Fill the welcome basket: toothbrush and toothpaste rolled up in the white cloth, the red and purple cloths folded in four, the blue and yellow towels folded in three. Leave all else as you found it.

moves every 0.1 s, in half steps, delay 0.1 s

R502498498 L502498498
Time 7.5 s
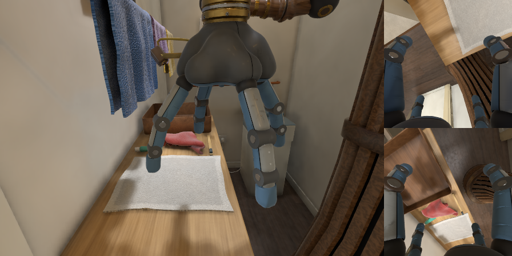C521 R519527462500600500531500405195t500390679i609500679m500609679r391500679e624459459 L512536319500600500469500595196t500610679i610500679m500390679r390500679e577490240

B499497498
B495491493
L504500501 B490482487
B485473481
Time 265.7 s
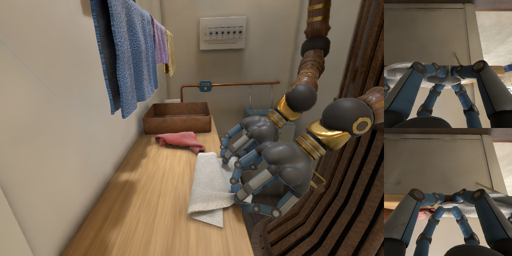C521 R529583388431572502449452428018t500481675i519500674m500518674r481500674e631500470 L528583343429570501549550429018t500520674i518500673m500483673r484500672e671487345

R504496503t500496505i506500506m500506506r494500506 L504496501i495500498m499505498r505499498
Rm500505505 Li495500498
Rt500502502i499500502m500499502r501500502 L502498500t500496499i494500498m500506498
R502498500t500502499i497500499m500497499r503500499 Lr505500498
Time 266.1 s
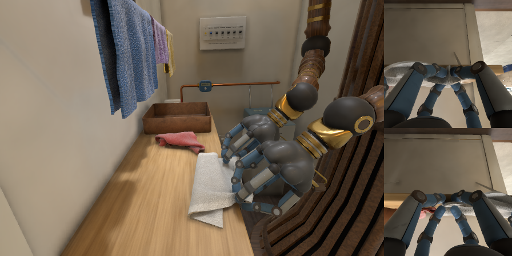C521 R530583388431572502449452428024t500478679i523500679m500522679r477500679e632500471 L529582343429570501550550429016t500519675i517500673m500483673r484500673e672486345

Rt500507497i491500496m500491496r509500496 Lm500507498r506500498
Rt500503500i496500500m500496500r504500500 L502498502t500495498i493500497m500507497
Rt500502499i497500499m500497499r503500499 Lm500508497r507499497
Rt500506497i492500496m500492496r508500496 L502498500
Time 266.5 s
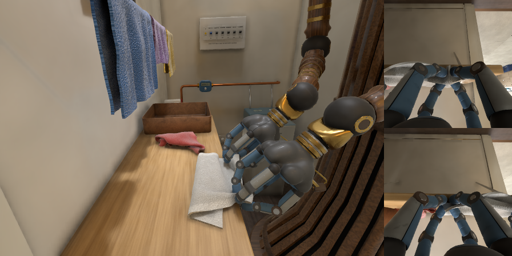C521 R530582388431572502449452428014t500483678i517500678m500517678r483500678e632500471 L529582343429570501550550429015t500519676i516500674m500484674r485501674e672486346

Rt500511494i485500491m500485491r515500491 Lt500494497i492500496r508499496
Rm500486492 Lm500508496
Rr513498493
hold
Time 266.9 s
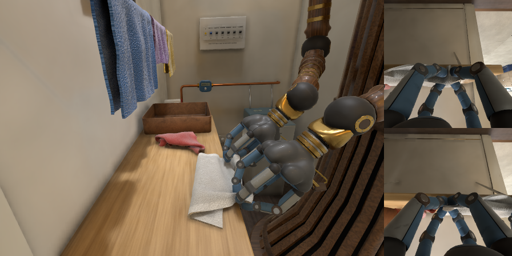C521 R530582388431572502449452428005t500487676i512498675m498512675r485502676e632500471 L529582343429570501549550429015t500519676i516500674m500484674r485501674e672486345

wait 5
R502494502 L500494502
R500488502 L500488502498500498500
R498484502500500498500 L500484500
R498480502 L498478500500500498500e501498504
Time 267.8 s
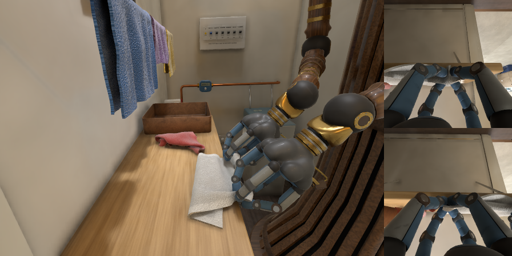C521 R530580388431572502449453428005t500487676i512498675m498512675r486502676e632500471 L529580343430571500550550429015t500519676i516500674m500484674r485501674e672486346

R496476501499500496500 L496476501501500496500e501500506
R494474499 L494472501501500496500e499502504
R490470500501502494500 L492470500499500494500
R488466500502502492500 L488466500499500494500
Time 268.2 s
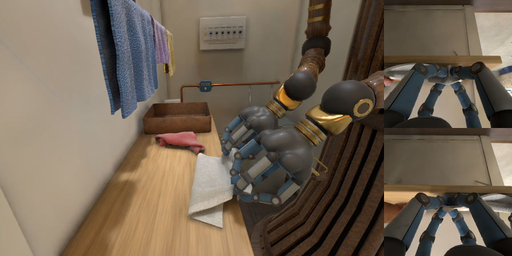C521 R528575388434575502447455429005t500487676i512497675m498512675r486502676e632500471 L527574343432574500552548429015t500519676i516501674m500484674r485501674e672486347

R480460500500500492500 L478460500500500492500
R472456498500500492500 L471456500500500490500
R465456499500500490500 L467456501500500490500
R461458500500500488500 L463458501500500488500
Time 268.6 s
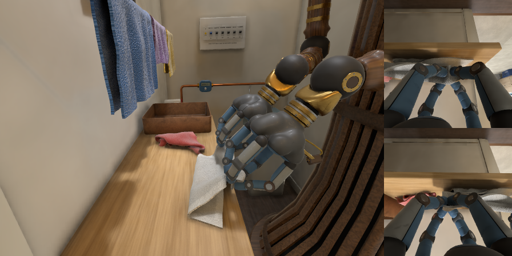C521 R522566388439579502444458429005t500487676i512497675m497512675r486502676e629501468 L522565343438578500555544429015t500519676i516501674m500485674r485501674e667489347

R461462500500500488500 L459460500500500488500
R457464500500500488500 L459464502498500487500
R453468501501502486500 L455466501499500485500
R449468502499502485500 L449466502501500486500
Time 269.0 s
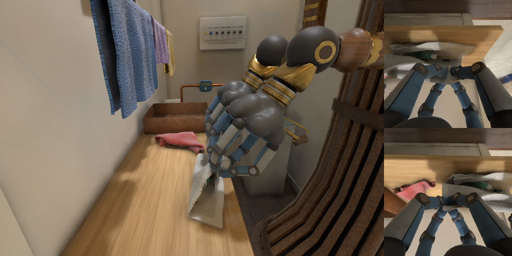C521 R511557388448586502439465429005t500487676i512497675m498511675r486502676e620501463 L511556343447585500560537429015t500519676i516501674m500485674r485501674e654495347

R447472501499500485500 L445470501501500486500
R447478501500500490500 L447478501500500488500t500493497
R451486500501500494500 L451486502
R455494501 L455492501m499508496
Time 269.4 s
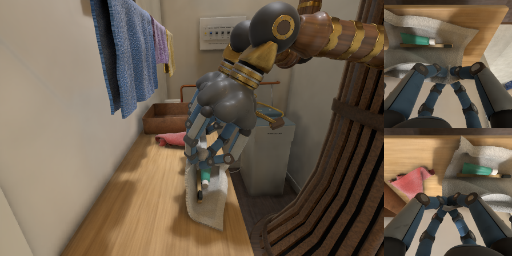C521 R501554388454589502437469429005t500487676i512497675m498511675r486502676e608500458 L500553343453588501562534429014t500519676i516501675m501485674r485501674e637499346

R455500501 L455496501i491499495m499509496r508499496
R454502503 L455500501
R454502503 L457502501
R459502502 L459502502t500493496
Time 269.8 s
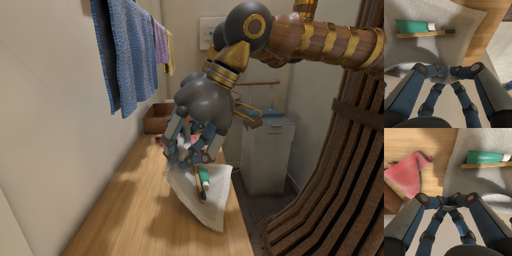C521 R490554388455589502437470429005t500487676i512497675m498511675r486502676e601499455 L490553343453588501562534429014t500519676i516501675m501485674r485501674e627501346

R469502502 L467500501i490499495
R479500502 L479500502
R491500502 L491498502r509499496
L500498502
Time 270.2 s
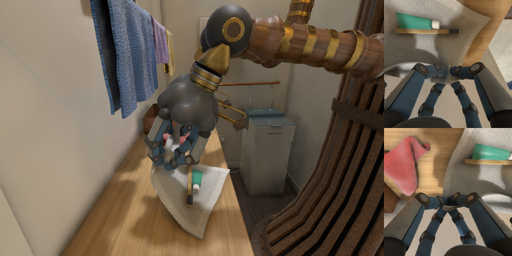C521 R484555388455589502437470429005t500487676i512497675m498511675r486502676e597498453 L484554343453588501562534429014t500519676i516501675m500485674r485501674e621501346

hold
Lt500492496
hold
R502498500498502500500 L502498500498502500500
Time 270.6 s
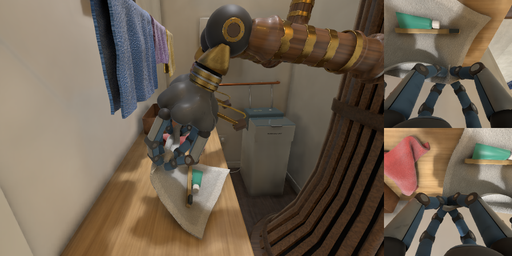C521 R485555388454589502437469429005t500487676i512497675m498511675r486502676e597498453 L484554343453588501562534429014t500518677i516501675m501485675r485501675e621501346

R509492496496506499500 L500492498496506499500m499510495
R518486489494510499500 L499484494494510499500r509499495
R527480485492514498500 L498480487492516498500
R532478484492518498500 L499478485490518498500
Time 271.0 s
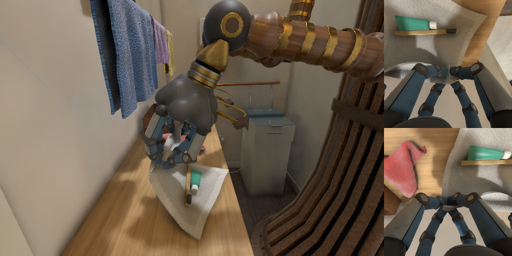C521 R488553386455590502431467435005t500487676i512497675m498511675r486502676e598499453 L483551341454589500556530423014t500518677i516501675m500485675r485501675e620501346

R530478482492518500500 L501478486490516498500
R528480483492518498500 L500478488492516498500
R526478485492516498500 L500478490492516498500m500510495
R521478486494514499500 L500478492492514498500
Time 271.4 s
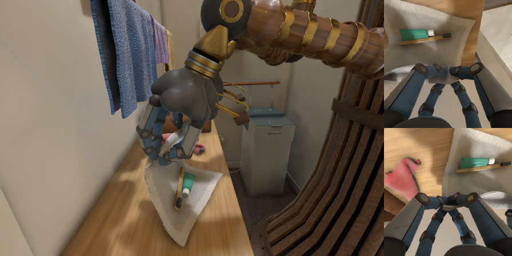C521 R494548381456590502423464447005t500487676i512497675m498511675r486502676e599499452 L483547338455589501546524415014t500518677i516500675m500485675r485502675e618501345

R521480488494512499500 L502478492494512499500
R521480486494512499500 L502478492494512499500
R523482488494510499500 L502480492494512499500
R518482489494510499500 L501482494494510499500
